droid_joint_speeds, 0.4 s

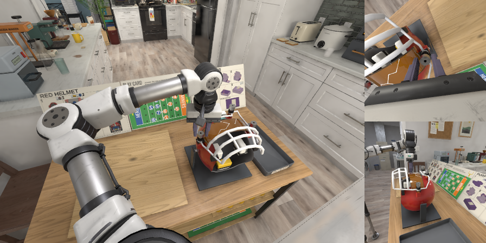R joints -21 99 77 117 76 97 107, 569 -266 279, 0 0 -100, 43 90 0, 31. Torso joints 684. Base. Head -25 43. Camera 245 -36 701, 66 -31 -68, -43 -90 0

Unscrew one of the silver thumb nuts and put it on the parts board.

[0.04, -0.15, -0.09, 0.00, 0.09, 0.16, 2.04, 1.00, 0.000, 0.000, 0.000, 0.000, 0.00, 0.00]
